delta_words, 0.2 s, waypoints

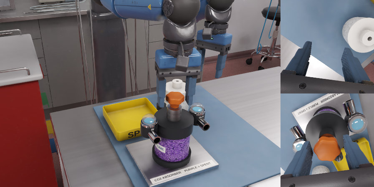R 84 360 617, 0 100 0, -99 0 -15, 59. L 216 391 848, -6 99 -10, -78 2 63, 58. Base. Camera 555, 0 49 87, 100 0 0

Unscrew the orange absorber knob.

R up 1 cw 28 L right 0 B500500500
